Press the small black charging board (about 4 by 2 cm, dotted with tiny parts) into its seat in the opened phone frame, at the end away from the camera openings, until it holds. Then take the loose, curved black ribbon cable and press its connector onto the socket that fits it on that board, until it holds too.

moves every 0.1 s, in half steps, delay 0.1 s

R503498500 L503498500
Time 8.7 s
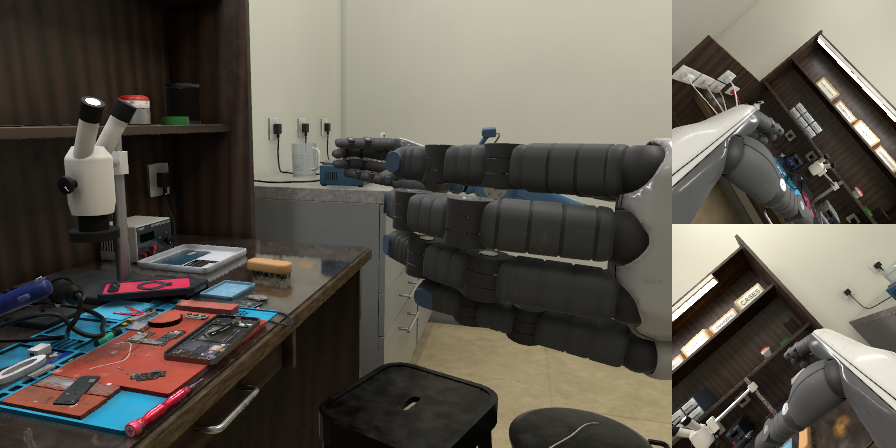C510 R511519531415503447449469580137t521485675i530648677m506649678r482650673l460647646e682566531 L525510340449498586586506551136t521515675i530352677m506351678r482350673l460353646e688543308

Ri499500500m500498500
Ri497500500m500473498r500485502l500497502
Ri494500500m501437479r501441491l502469509
Ri493500499m502424446r502417458l509424494
Rm503448440r503433425l510416454
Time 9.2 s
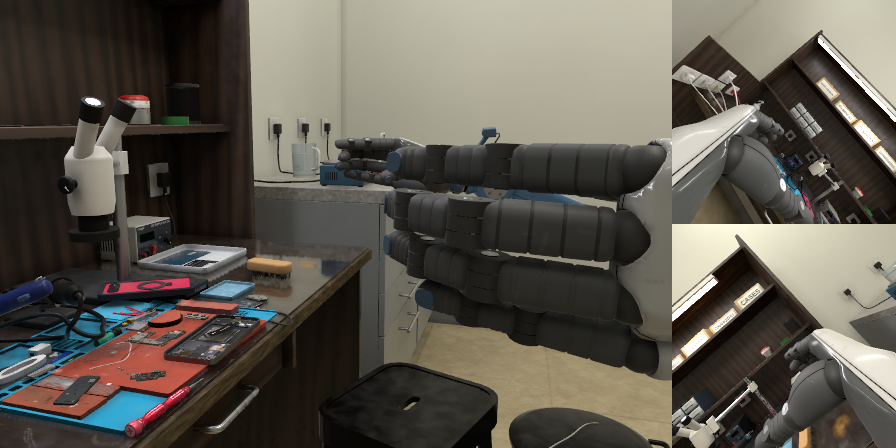C510 R511519531415503447449469580117t521484675i525648677m506597664r483604669l462623654e682566531 L525510339449498586586506551136t521515675i530352677m506351678r482350673l460353646e688543308

Rm502480459r502472437l506449436
Rm501496485r501496469l501488453
Rm500499492r501500493l500501483
Rm500500494r500500497l500502494
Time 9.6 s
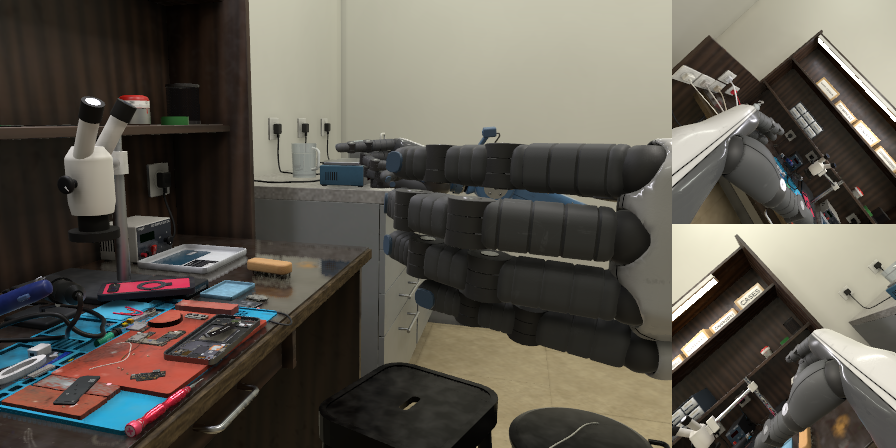C510 R511519531415503447449469580097t521484675i522643678m509562611r485557596l469554590e682566531 L525510339449498586586506551136t521515675i530352677m506351678r482350673l460353646e688543308

Rr500500498l501501496 Li499500500m500502500
R502498501l501500497 Li497500500m500527498r500515502l500503502
Rl501500498 Li494500500m501562479r501559491l502531509
Li493500499m502575446r502583458l509576494
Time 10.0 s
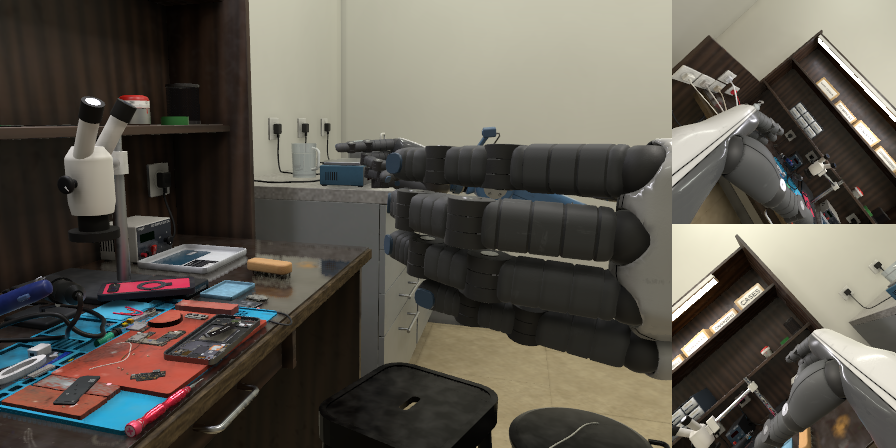C510 R511519531415503447449469580097t521484675i522643678m509562606r486557594l470555586e682566531 L525510339449498586586506551133t521515675i528352677m506371677r482362674l460356648e688543308

Lm503552440r503567425l510584454
Lm502521460r502529437l506551436
Lm501504486l501512453
Lm500501491r501500493l500499483
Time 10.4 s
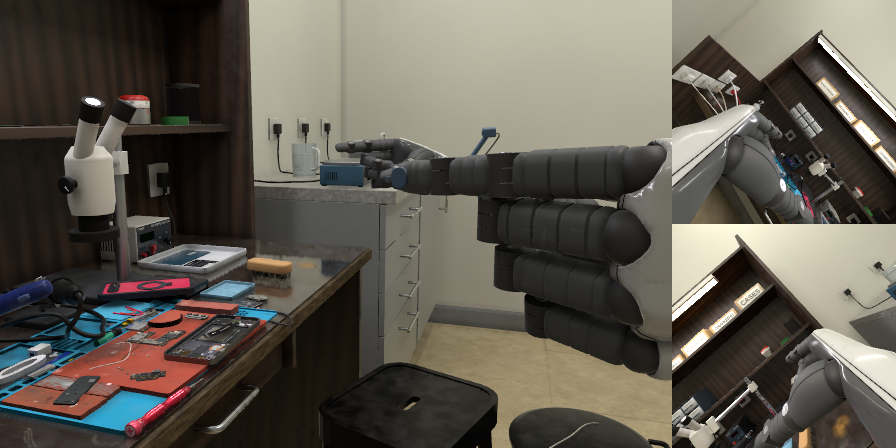C510 R511519531415503447449469580097t521484675i522643678m509562606r486557594l470555585e682566531 L525510339449498586586506551097t521516675i522357678m509438613r485443599l470447597e688543307

Ri500501500 Li500499500r500499497l501499493
R499500492503498500500t500503501i500498500 L500500503496500502500t500497501i500502500l501499495
R493502480508496499500t500507501i500494500 L496504505489500504500t500493501i500506500r500500499
R482504461516494495500t500510501i500492500 L491510508481500508500t500490501i500508500
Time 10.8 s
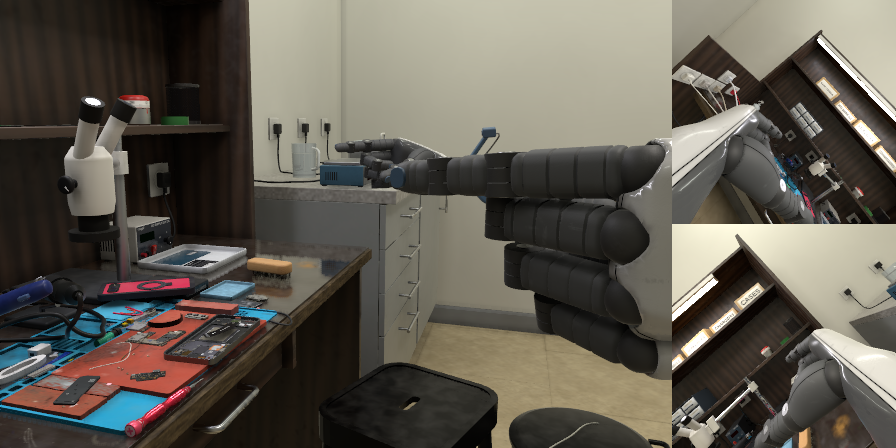C510 R511519530416504446448468579095t522486676i522641678m509562606r486557594l470555585e681566532 L525511340449500586586508551094t522514676i522359678m509438606r486443594l470445585e687544308

R472508444524492491500t500510501i500491500 L487516510472500511500t500490501i500509500
R467512430528490489500t500510500i500491500 L485520514465500514500t500490500i500509500
R467512428530490490500t500510500i500490500 L484520515465502514500t500490500i500510500
R465512426530488490500t500510500i500490500 L485520516465502514500t500490500i500510500
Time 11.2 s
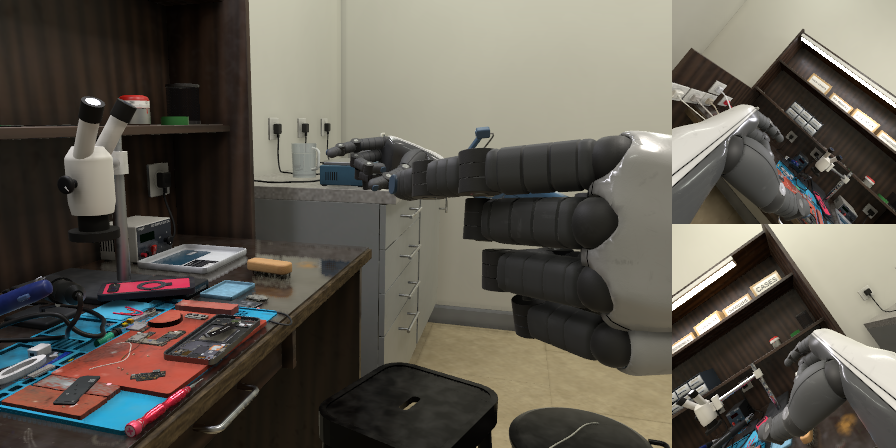C510 R505523517419519444442458570074t522500677i522629678m509562606r486557594l470555585e674564537 L521515342449513585584526547074t522500677i522371678m509438606r486443594l470445585e683547308

R465512426530488490500t499510500i499490500 L486518515464500515500t499490500i499510500
R467512428530488487500t500511500i500490500 L486518515464500515500t500489500i500510500
R467512428530488487500t500510500i500489494 L485520514465500514500t500490500i500511494
R465510426531488488500t500509499i500489488e432474534 L483518512465500514500t500491499i500511488
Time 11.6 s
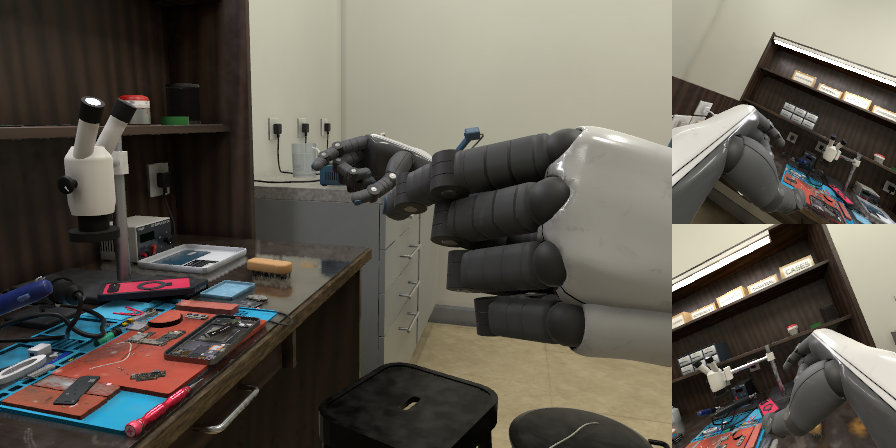C510 R497527502426537444433450555054t521514677i522615678m509562606r486557594l470555585e662561542 L518520345447530579581546537054t521487677i522385678m509438606r486443594l470445585e678550308

R465512426530488490500t500509494i501491483e428474529 L483518510464500515500t500491494i501509483
R467510425530488490500t500510486i502492485e424474521 L483518510465502516500t500490486i502508485
R467512425531488488500t501508483i502492491e421474515 L482518507465502516500t501492483i502508491
R465510424531488488500t500503491i501491497e416472509 L482518507465502514500t500497491i501509497
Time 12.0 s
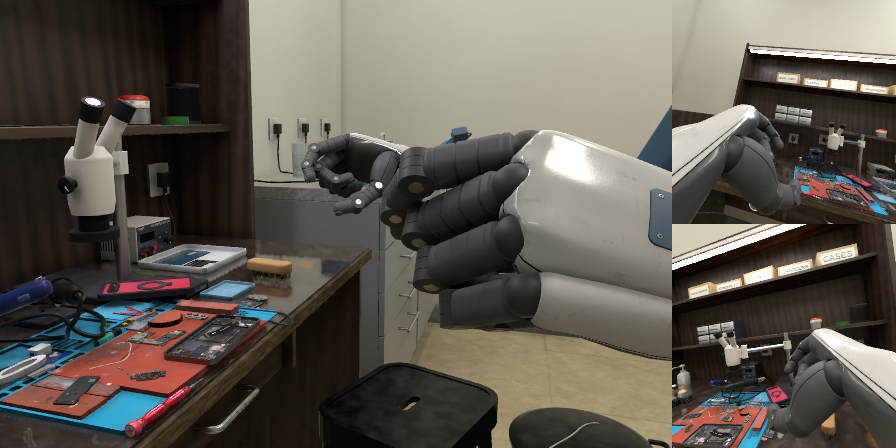C510 R490530486434554448426444537033t522527667i523601658m509562606r486557594l470555585e647556546 L513526347443543570575562522033t522473667i523399658m509438606r486443594l470445585e673551307

R465512424530488490500t501503492i501490500e413470502 L483520510465502514500t501497492i501510500
R465510424530488490500t501506494i501489500e412470497 L483518510465502516500t501494494i501511500
R467512425528488489500t502509496i502489500e410468490 L482516507465500516500t502491496i501505500
R466510422528488489500t502510499i501494500e408466483 L482516507465500516500t502490499i501505500
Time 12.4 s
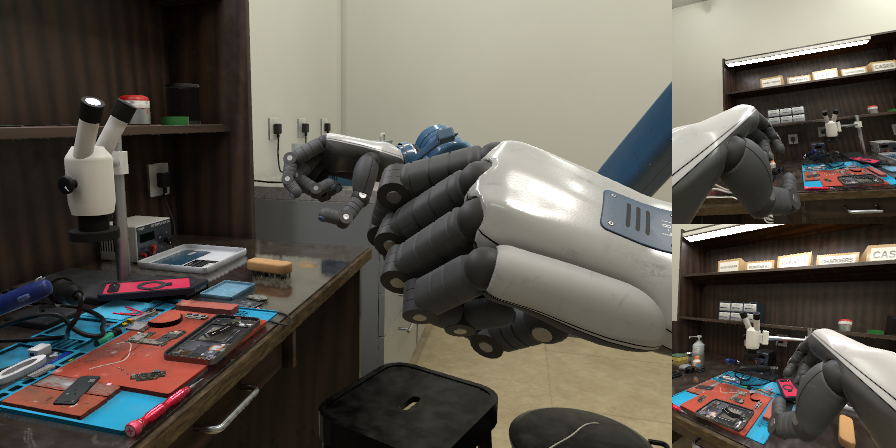C510 R482534471442569457419444519021t523533655i525588657m509562605r486557594l470555585e629551545 L508531348439553558567574504020t523467655i525412657m509439606r486443594l470445585e669552306

R466512422531490488500t501508500i500496500e407464477 L482514507465502516500t501492500
R466512422531490488500t500508500 L482514504465502516500t500492500
R466512422530488490500t500509500 L480514503465502516500t500499499i500501499
R466512422530488490500t500500498i501497498 L480514503465502516500t500497498i501507497m500500498r500500498l500500498
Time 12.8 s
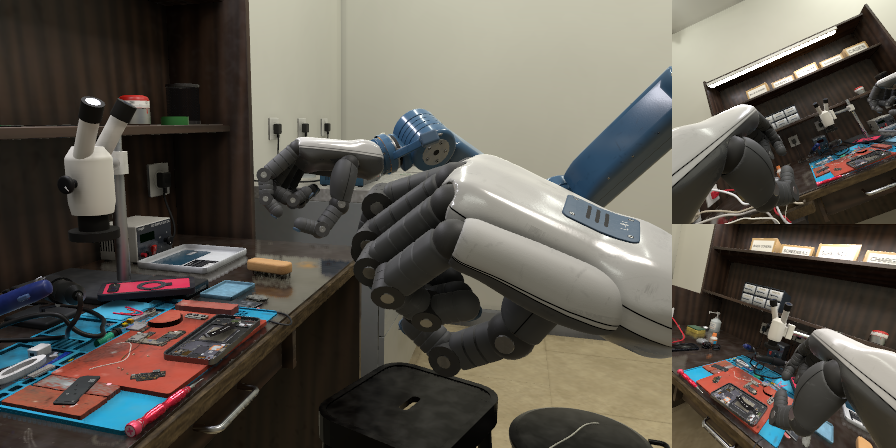C510 R475539455451582470414449501007t524544655i525583657m509562605r486557594l470555585e610543539 L504535348433559544558579483008t524456655i526414657m509439606r486443594l470445585e665552303

R466512422530488490500t501507496i502490495m500500497r500501497l500501497 L479512504465502516500t500501500i500501500m500499500r500499500l501500500
R463514420528488489500t500501500i499500500m500501500r500501500l501500500 L479512504465504516500t500497501r500500501
R460518420525490486500t500504502i499503502m500500501r500500501l500500501 L480512503467504518500t500497500i500501500r500500501l500500501
R455524421522492484500t500504500i500499500m499500500r500499500l501500500e417450427 L480510503467502518500t501490496i501509495m500500496r500500496l500499497
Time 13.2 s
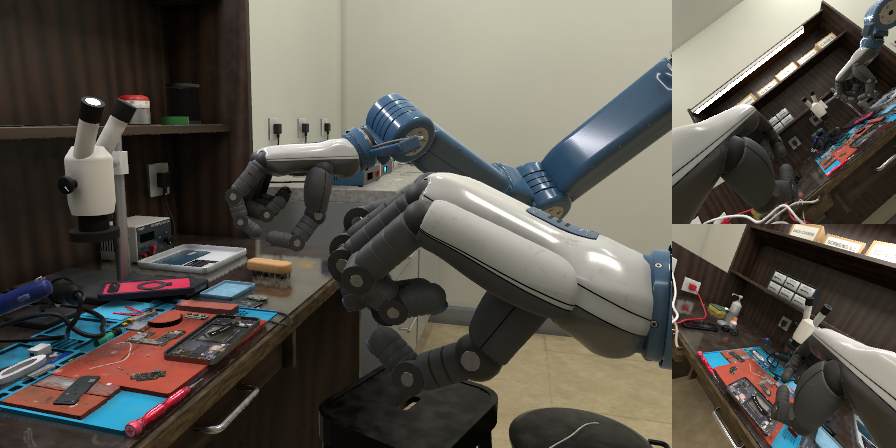C510 R467543439460590485411458483000t525549654i526580655m509562604r486558593l470556584e593535527 L498538348426560530548579461006t524455655i526416657m509438605r486443594l470445584e660551300

R451530425516496482500t500501500i500502500m500500501r500500501l500499500e423450422 L480508503467502518500t500497500i499499500m500501500r500500499l500499500
R449534431510498480500l500499500 L478506503467504518500m500500501r500500501l500500501
R448540433506500479500i500503501m500500501r500500501l500500501e436450412 L479506502467504518500
R447542435504500478500e431426423 L479506502467502518500
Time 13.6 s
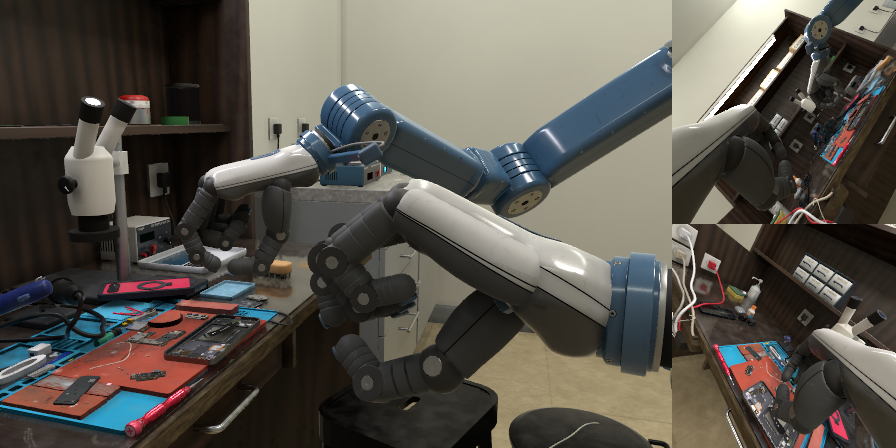C510 R456551425475597494406474476000t525551654i526582656m509562606r486557594l469555585e577524510 L493541348419556517537572441002t525450654i525416656m509438605r486443593l469444584e656550297

R448544436504500478500e427402427 L479506502467502518500t500501500l501500500
R453542447503500482500i499500500e436402429 L480506503468504516500
R461542458504500485500e454418425 L484502501472504514500
R475534474502502491500e470442440 L490502503480502510500
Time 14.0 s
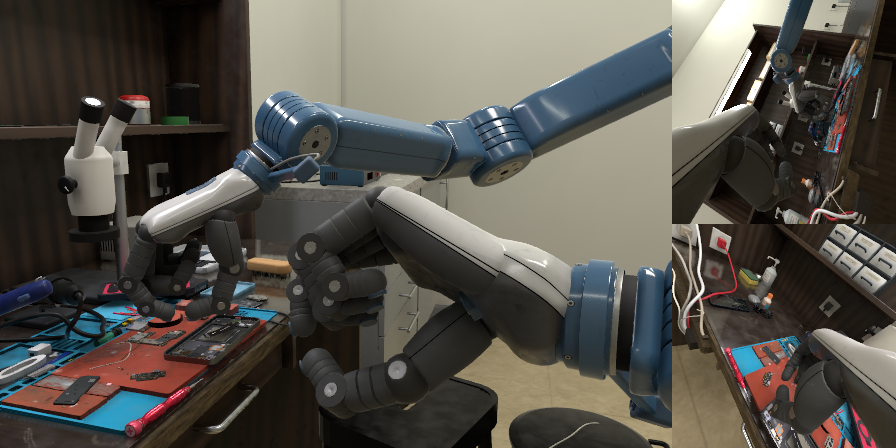C510 R446562413491600498404491475000t525550654i526582656m509562605r486557594l470555585e564505495 L487542347413548506528560425003t525451655i525416657m509438605r486443594l470444585e651549294

R486520485499502494500e483462457 L495500504488502506500
R495508496 L499498502495500504500i501500500m499500500
R500500500
Ri501500500 L502496501500500500500
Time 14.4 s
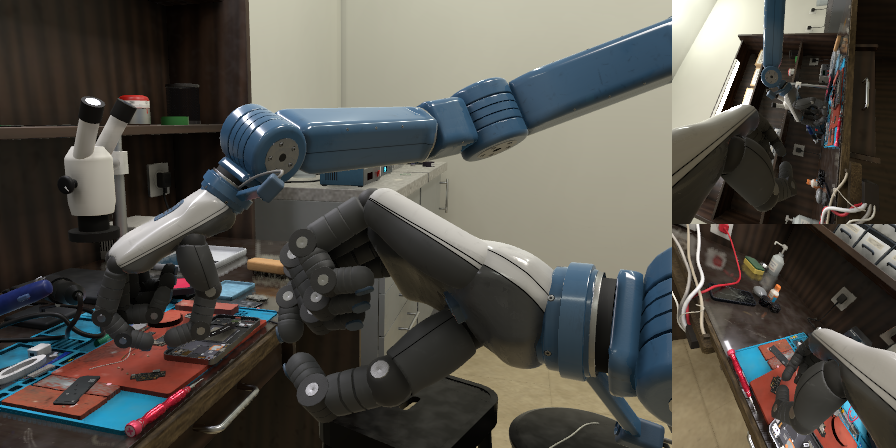C510 R443566410496600499403496476000t525550654i526582656m509562605r486557594l470555585e562500490 L486543347411545503525554420003t525451655i526416657m508438605r486443594l470444585e650549293

Rm499500500 L502496501
Li499500500m501500500
hold
Ri499500500m501500500
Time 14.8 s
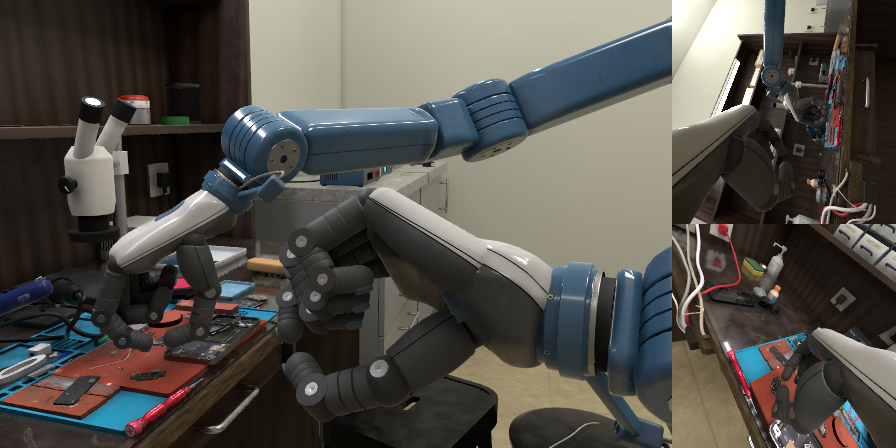C510 R443566410495600498403495476000t525550654i526582656m509562605r486557594l470555585e562500490 L486543347411545503525554420003t525451655i525416657m509438605r486443594l470444585e650549293

hold
hold
R505494504 L505494504
hold
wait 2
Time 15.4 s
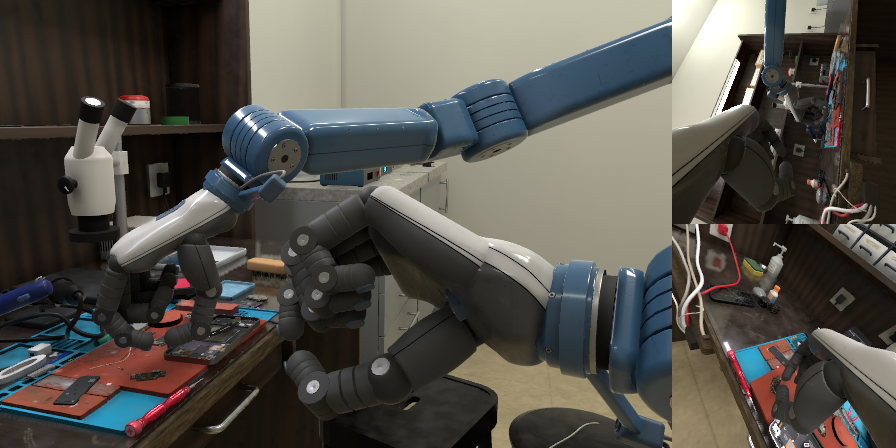C510 R443566410495600498403495476000t525550654i526583656m509562605r486557594l470555585e562500491 L486542347411545503525554420003t525451655i525416657m509438605r486443594l470444585e650549293

R499504502t500501500i500499500
R498512503t500502499i500498499r500500499l501500499e495490484
R495524506t500501500i500499500e494484485
R491528508500498500500t500502499i500498499m500500499e493482480
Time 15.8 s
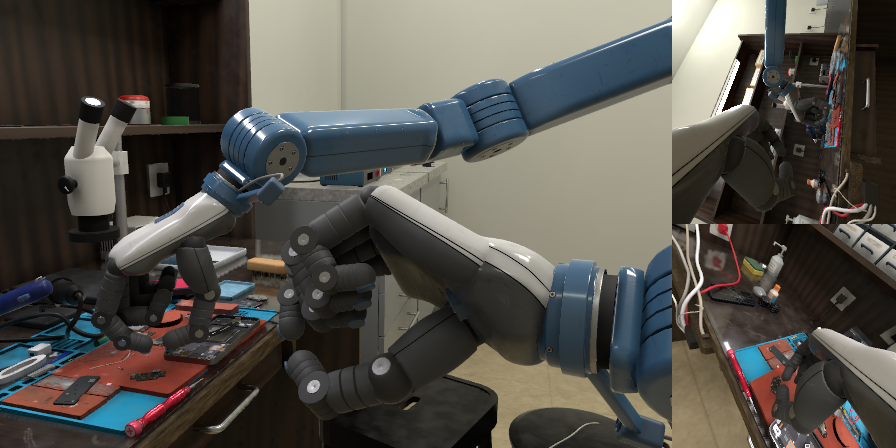C510 R443568410495600499403495476000t525552654i526582656m509562605r486557594l470555585e561498490 L486542347411545503525554420003t525451655i525416657m509438605r486443594l470444585e650549293

R494526508t500504498i500496498m500500496r500501496l500501497e492488477
R495516506500500500500t500500501i500500501m500500501r500500501l500500501e497492480
Rl500500501
Rr500500502
